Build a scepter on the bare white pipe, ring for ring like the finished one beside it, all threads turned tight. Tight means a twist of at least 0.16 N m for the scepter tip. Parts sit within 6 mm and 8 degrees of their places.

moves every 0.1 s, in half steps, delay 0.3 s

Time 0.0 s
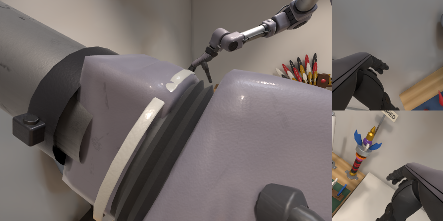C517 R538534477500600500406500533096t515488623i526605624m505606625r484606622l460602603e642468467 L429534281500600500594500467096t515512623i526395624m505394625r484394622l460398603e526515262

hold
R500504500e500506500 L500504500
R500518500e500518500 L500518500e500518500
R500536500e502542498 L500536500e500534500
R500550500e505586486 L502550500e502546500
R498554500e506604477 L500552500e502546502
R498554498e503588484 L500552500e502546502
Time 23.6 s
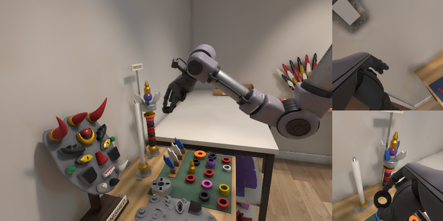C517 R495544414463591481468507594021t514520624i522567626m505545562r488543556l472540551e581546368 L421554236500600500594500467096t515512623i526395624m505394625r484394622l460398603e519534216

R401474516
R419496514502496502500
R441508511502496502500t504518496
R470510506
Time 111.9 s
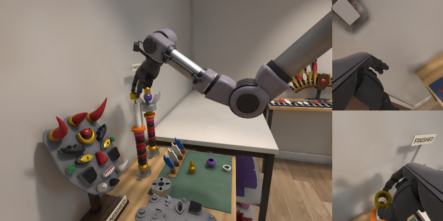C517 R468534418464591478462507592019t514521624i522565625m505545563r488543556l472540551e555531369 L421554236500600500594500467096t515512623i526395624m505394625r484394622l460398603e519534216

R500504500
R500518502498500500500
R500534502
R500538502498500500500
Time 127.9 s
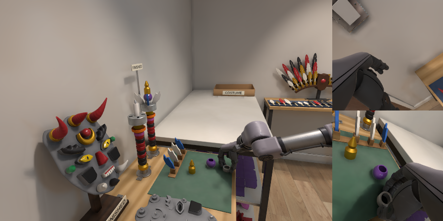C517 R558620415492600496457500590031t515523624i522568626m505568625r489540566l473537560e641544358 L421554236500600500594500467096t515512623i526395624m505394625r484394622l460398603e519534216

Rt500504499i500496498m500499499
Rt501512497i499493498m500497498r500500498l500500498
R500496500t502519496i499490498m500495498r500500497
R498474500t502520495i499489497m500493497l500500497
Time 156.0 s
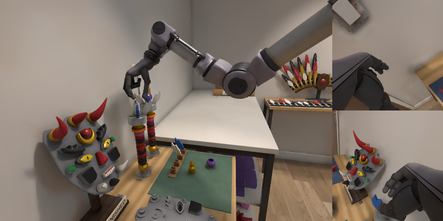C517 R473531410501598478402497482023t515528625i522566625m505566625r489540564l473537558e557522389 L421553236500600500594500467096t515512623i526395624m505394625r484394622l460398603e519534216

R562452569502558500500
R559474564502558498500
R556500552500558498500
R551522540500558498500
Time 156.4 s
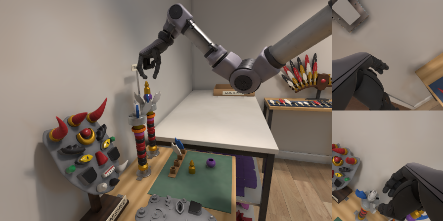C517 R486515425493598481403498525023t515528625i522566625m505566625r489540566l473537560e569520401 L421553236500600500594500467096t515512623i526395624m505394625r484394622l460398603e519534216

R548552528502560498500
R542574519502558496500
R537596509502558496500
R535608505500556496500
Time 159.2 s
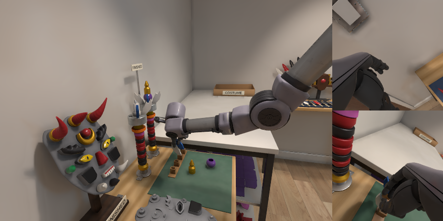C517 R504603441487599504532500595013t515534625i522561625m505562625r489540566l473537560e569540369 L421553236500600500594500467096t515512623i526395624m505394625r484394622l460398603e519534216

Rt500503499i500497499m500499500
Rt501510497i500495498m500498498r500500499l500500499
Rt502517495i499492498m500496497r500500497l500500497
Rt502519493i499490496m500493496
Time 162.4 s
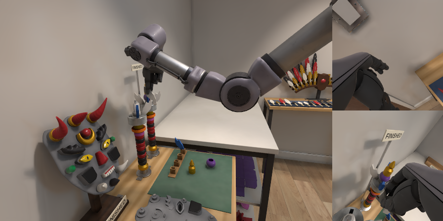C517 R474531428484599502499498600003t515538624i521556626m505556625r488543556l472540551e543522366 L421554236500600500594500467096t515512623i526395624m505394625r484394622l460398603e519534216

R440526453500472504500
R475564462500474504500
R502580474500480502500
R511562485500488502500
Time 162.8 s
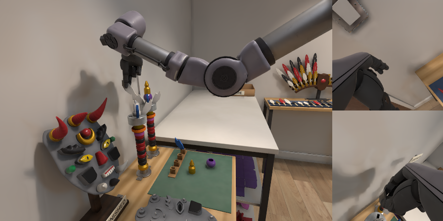C517 R455525418482598500482497598003t515538624i521556626m505556625r488543556l472540551e535513360 L421553236500600500594500467096t515512623i526395624m505394625r484394622l460398603e519534216

R508532495
hold
hold
hold
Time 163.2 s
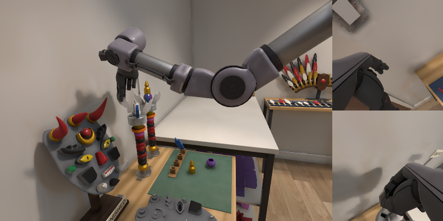C517 R455538413481598498470497595003t515538624i521556626m505556625r488543556l472540551e540521357 L421553236500600500594500467096t515512623i526395624m505394625r484394622l460398603e519534216

R504504500498500502500
R506508500498502504500
R504508500498502502500t503516494i499488496
R500506500
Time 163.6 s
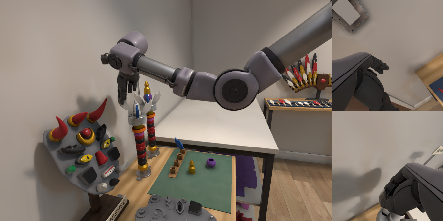C517 R455538413481598498470497595003t515538624i521556626m505556625r488543556l472540551e540522357 L421553236500600500594500467096t515512623i526395624m505394625r484394622l460398603e519534216

R498502504
R498502506
R498502504
R500502500
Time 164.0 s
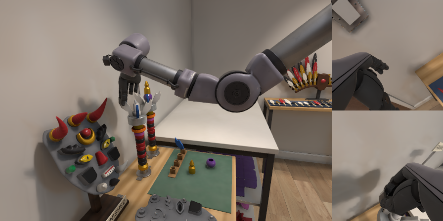C517 R456540413479598497471497596003t515538624i521556626m505556625r488543556l472540551e541523357 L421553236500600500594500467096t515512623i526395624m505394625r484394622l460398603e519534216

R502506498
R502510498
R502516498
R502520500
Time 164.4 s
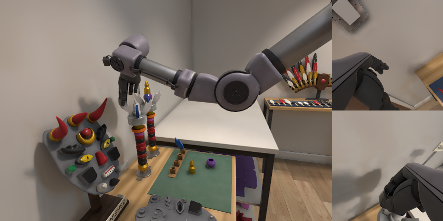C517 R456540414479598497471497596003t515538624i521556626m505556625r488543556l472540551e541523357 L421553236500600500594500467096t515512623i526395624m505394625r484394622l460398603e519534216

R500522500
R500518500500498500500
R502510494500486500500
R505504490500468500500
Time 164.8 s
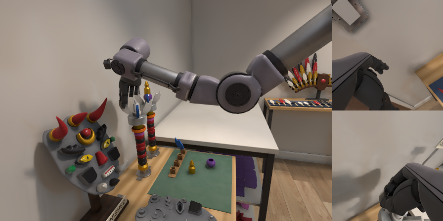C517 R456544414479598496471497596003t515538624i521556626m505556625r488543556l472540551e542524357 L421554236500600500594500467096t515512623i526395624m505394625r484394622l460398603e519534216

R511502483500448500500
R515502481500434500500
R518500478500426500500
R521500480500426500500
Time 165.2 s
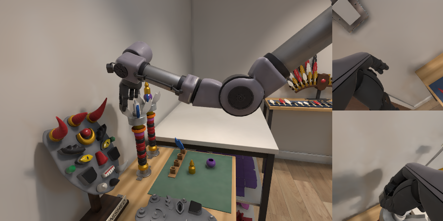C517 R456546412480598494457497590003t515538624i521556626m505556625r488543556l472540551e546527358 L421553236500600500594500467096t515512623i526395624m505394625r484394622l460398603e519534216

R525502482498422500500
R527502486498422500500
R527500490498422500500
R528500494498424500500
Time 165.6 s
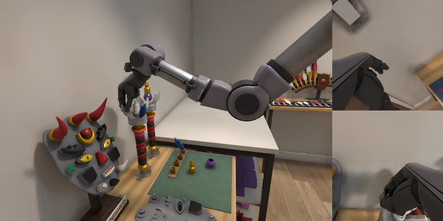C517 R460545407486598485419497558003t515538624i521556626m505556625r488543556l472540551e553531365 L421553236500600500594500467096t515512623i526395624m505394625r484394622l460398603e519534216

R528500498500424500500
R528500502500426500500
R524500504498438500500
R518500505498456498500
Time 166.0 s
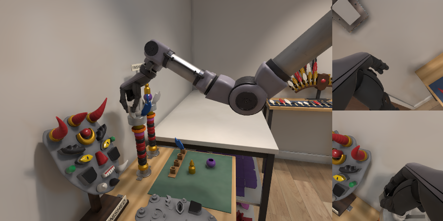C517 R466546405495598480400497509003t515538624i521556626m505556624r488543556l472540551e557529378 L421553236500600500594500467096t515512623i526395624m505394625r484394622l460398603e519534216

R510500503498474498500
hold
hold
hold
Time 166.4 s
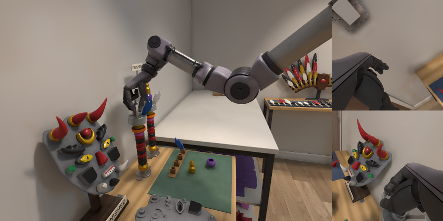C517 R471545406504598479405497470003t515538624i521556626m505556625r488543556l472540551e555524384 L421554236500600500594500467096t515512623i526395624m505394625r484394622l460398603e519534216

hold
hold
R500500500498500500500t501513496i499491496m500495498
R500502500496500498500t500504499i500497499m500498500
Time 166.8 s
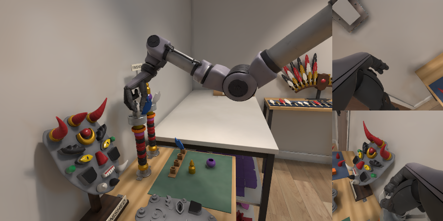C517 R471545406504598479405497468003t515538624i521556626m505556625r488543556l472540551e555523385 L421554236500600500594500467096t515512623i526395624m505394625r484394622l460398603e519534216

R500502500496500498500t500499500i500501500m500501500
R500500500496500498500
Ri500501500m500501500
R500500500498500500500t500499500i500501500m500501500
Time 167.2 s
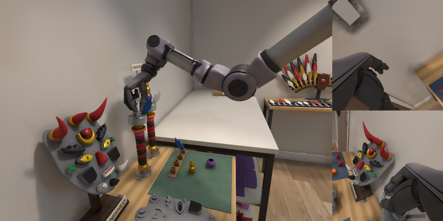C517 R471546406505597477405497468004t515537625i521556626m505556625r488543556l472540551e555523385 L421554236500600500594500467096t515512623i526395624m505394625r484394622l460398603e519534216

R500502500498500500500t500497500i500503500m500503500
R500496500t500493500i501507500m500507500r500499503l500499503
R502474502498508498500t500492499i501509499m500509500r500498506l500499504
R508448505500518500500i501506499m500506500r500497507l500499504
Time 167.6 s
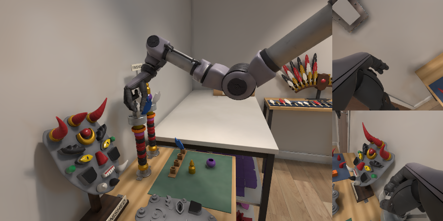C517 R471545406505597475405497468008t515535625i521558626m505558625r488543556l472540551e555522386 L421554236500600500594500467096t515512623i526395624m505394625r484394622l460398603e519534216

R529436518502534500500t500498500m500502501r500499506l500499505
R553440532504548500500r500500504l500499504
R574462544502558498500m500499500l500499504
R582488552502560498500r500500502
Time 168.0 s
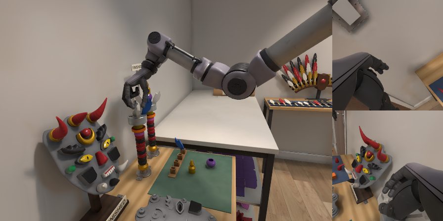C517 R472539407503597475403497476024t515528624i522566625m505566625r489540562l473539555e558523387 L421553236500600500594500467096t515512623i526395624m505394625r484394622l460398603e519534216

R583512556502558498500
R573522560502558498500
R563534567502560498500
R556542572502560498500
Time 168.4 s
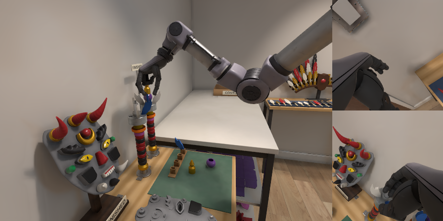C517 R486532416494597478401498516023t515528624i522566625m505565625r489540566l473538559e577530395 L421554236500600500594500467096t515512623i526395624m505394625r484394622l460398603e519534216

R550552574502560498500
R546556575502560496500
R540562573502560496500
R538566571502562496500
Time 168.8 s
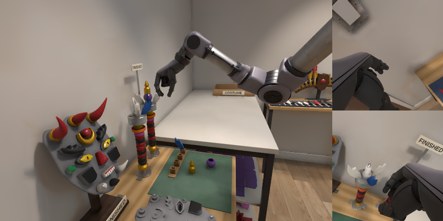C517 R499540430487598483416499555023t515528625i522566625m505565625r489540566l473538559e594532398 L421553236500600500594500467096t515512623i526395624m505394625r484394622l460398603e519534216

R533572562502560496500
R528580552502560496500
R521590540502560496500
R516598531502560496500
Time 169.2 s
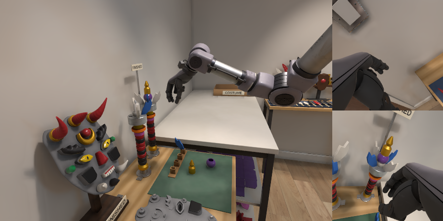C517 R507552445483598490447500585023t515528625i522566625m505565625r489540566l473538559e597535395 L421554236500600500594500467096t515512623i526395624m505394625r484394622l460398603e519534216

R508610519502562496500
R503614508502560496500
R496616494500556496500
R493612489500550496500
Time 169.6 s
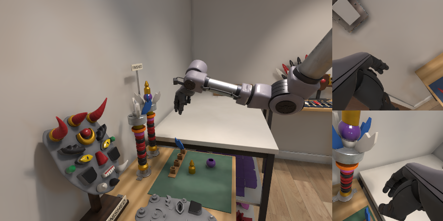C517 R511570454483598497486500599023t515528625i522566625m505565625r489540566l473538559e590540386 L421554236500600500594500467096t515512623i526395624m505394625r484394622l460398603e519534216

R491592489500540496500
R491568491500530498500
R496536494500516498500
hold
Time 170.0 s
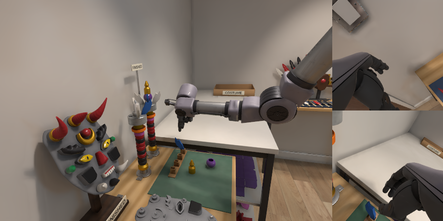C517 R511593454485599503524500597023t515528625i522566625m505565625r489540566l473538559e576540378 L421554236500600500594500467096t515512623i526395624m505394625r484394622l460398603e519534216

R500502498
hold
hold
hold
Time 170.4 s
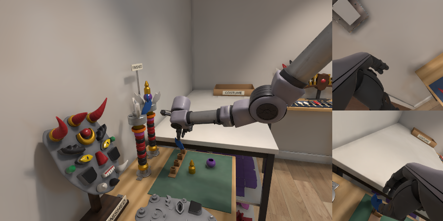C517 R511599453487599505533500594023t515528625i522566625m505565625r489540566l473538559e572539377 L421554236500600500594500467096t515512623i526395624m505394625r484394622l460398603e519534216

R492510503t500504500i500497500m500497500
R486522503t500505500i500496500m500495500
R484528503t500505500i500496500
R490528503500498500500t500505500i500495500m500495500
R496520502t500505500i500496500m500495500
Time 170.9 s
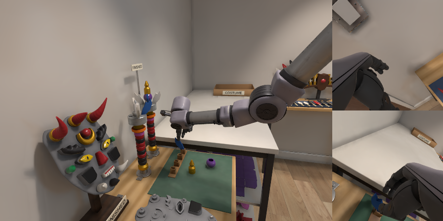C517 R510601453487599504533500594020t515530625i522565625m505564625r489540566l473538559e570538377 L421554236500600500594500467096t515512623i526395624m505394625r484394622l460398603e519534216

R500514500t500505500i500495500m500495500
Rt500505500i500495500m500495500
Rt500500499i500495500m500500499
Rm500501500
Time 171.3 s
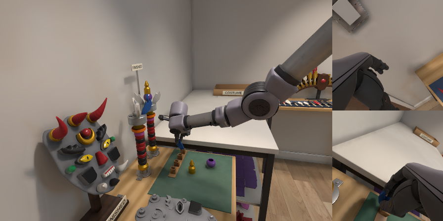C517 R508606454487599504533500595008t515536625i522560625m505558625r489540566l473538559e567536377 L421554236500600500594500467096t515512623i526395624m505394625r484394622l460398603e519534216

R500502500t501509497m500496498r500500499
Rt502516495i500496497m500493497r500500497l500500498
Rt502520493i499493496m500491496
Ri499492496r500500497l500500497
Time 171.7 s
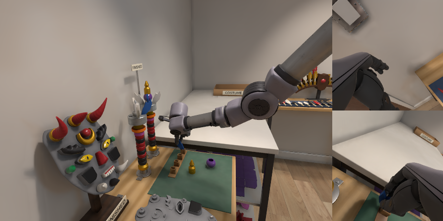C517 R508606454487599504533500595006t515535624i521556626m505557625r489540566l473538559e566536377 L421554236500600500594500467096t515512623i526395624m505394625r484394622l460398603e519534216

Rt502517494m500491496r500500497
R500498500l500500498
R500492500r500500497l500500498
R500484500
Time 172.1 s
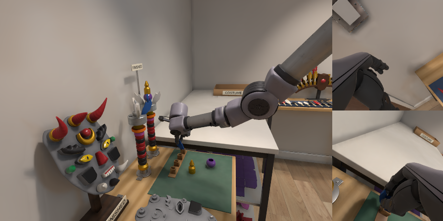C517 R508606454487599504533500595003t515539624i521557625m505556625r489540563l473538557e566536377 L421554236500600500594500467096t515512623i526395624m505394625r484394622l460398603e519534216

R498474502r500501497l500501498
R500464500
R512454497500498500500r500501498l500501498
R529446490500496500500
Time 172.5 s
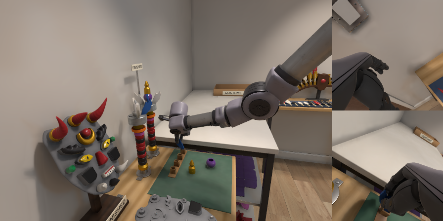C517 R508604454487599504533500595003t515539624i521557625m505556625r489540559l473538555e568536377 L421554236500600500594500467096t515512623i526395624m505394625r484394622l460398603e519534216

R547432484500494500500r500501498l500501498
R557416479500492500500
R555406480500490500500
R551396480500490500500
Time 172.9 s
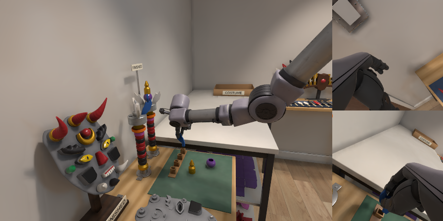C517 R510596453487599504531500595003t515539624i521557625m505556625r488541557l473539553e574539377 L421553236500600500594500467096t515512623i526395624m505394625r484394622l460398603e519534216

R537394481500488500500
R523386484500488500500
R505384488500488500500
R487384493500488500500
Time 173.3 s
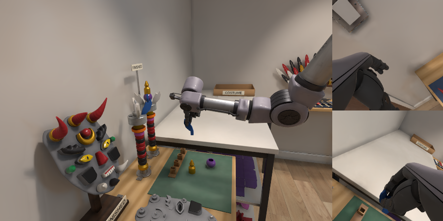C517 R521577449486599504526500597003t515539624i521557625m505556625r488542556l472540551e590544379 L421554236500600500594500467096t515512623i526395624m505394625r484394622l460398603e519534216

R469388494500486500500
R456392497500486500500
R442400501500488500500
R432404501500488500500
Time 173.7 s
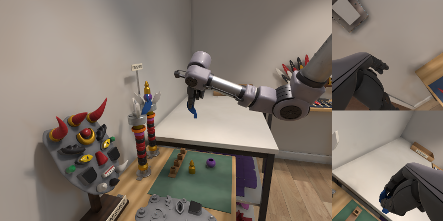C517 R522551446485599504516499599003t515539624i521557625m505556625r488542556l472540551e590540387 L421554236500600500594500467096t515512623i526395624m505394625r484394622l460398603e519534216

R426410500500488502500
R421414494500488502500
R415424489500488500500
R410432481502488500500
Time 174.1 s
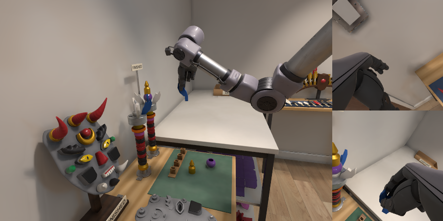C517 R510531446485599502507499600003t515539624i521557625m505556625r488542556l472540551e571532388 L421554236500600500594500467096t515512623i526395624m505394625r484394622l460398603e519534216

R403440472502488502500
R401450466502488502500
R398464458500486502500
R398474454500486502500t502516494m500490495r500501500l500501499
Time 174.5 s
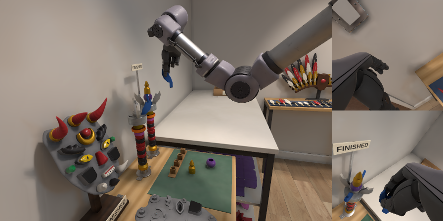C517 R493516443484599501498499600003t515539624i521557625m505556625r488542556l472540551e550520382 L421554236500600500594500467096t515512623i526395624m505394625r484394622l460398603e519534216

R398486448500488502500
R401496446502488502500
R405516439502486502500
R419536438500484504500
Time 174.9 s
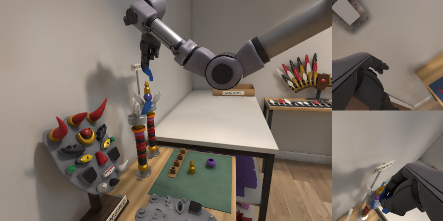C517 R474509435483599500490499599003t515539624i521557625m505556625r488542556l472540551e539511375 L421554236500600500594500467096t515512623i526395624m505394625r484394622l460398603e519534216

R441568440500484504500
R468590448500484502500
R497606460500484502500
R518600474500486502500
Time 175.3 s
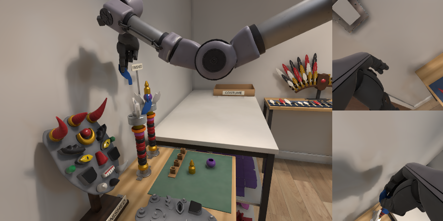C517 R454513421482598498479498598003t515539624i521557625m505556625r488543556l472540550e531506363 L421553236500600500594500467096t515512623i526395624m505394625r484394622l460398603e519534216

R525586484500490502500
R519560490
R510532495
hold
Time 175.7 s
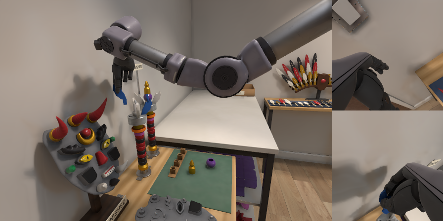C517 R453533414482598497469497595003t515539624i521557625m505556625r488543556l472540550e538519358 L421554236500600500594500467096t515512623i526395624m505394625r484394622l460398603e519534216

R500500500500498500500
R500500500
hold
hold
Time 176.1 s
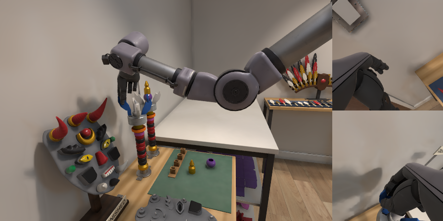C517 R455539413481598497468497595003t515539624i521557625m505556625r488543556l472540550e540522357 L421553236500600500594500467096t515512623i526395624m505394625r484394622l460398603e519534216

R502502500498498498500
R504506502498496496500
R502506502
R502506502
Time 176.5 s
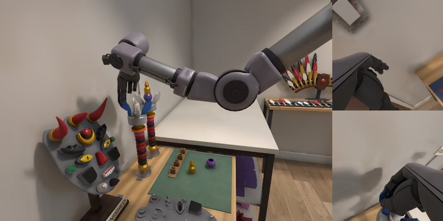C517 R455539413482598496466498594003t515539624i521557625m505556625r488543556l472540550e541522357 L421554236500600500594500467096t515512623i526395624m505394625r484394622l460398603e519534216

R500504502
R498502506
R498502504
hold
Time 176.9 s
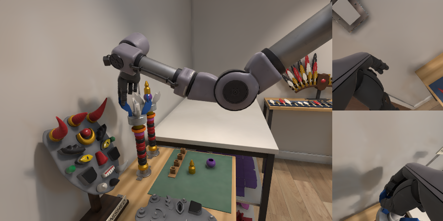C517 R456540413483598495465499594003t515539624i521557625m505556625r488543556l472540550e541522358 L421554236500600500594500467096t515512623i526395624m505394625r484394622l460398603e519534216

R502506498
R502510498
R502516498
R500520498
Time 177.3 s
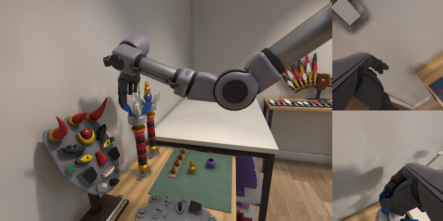C517 R456541414483598495465498594003t515539624i521557625m505556625r488543556l472540550e541522358 L421554236500600500594500467096t515512623i526395624m505394625r484394622l460398603e519534216

R500520500
R500518500500498500500
R502510496500486500500t501515495m500490495
R503504490500472500500
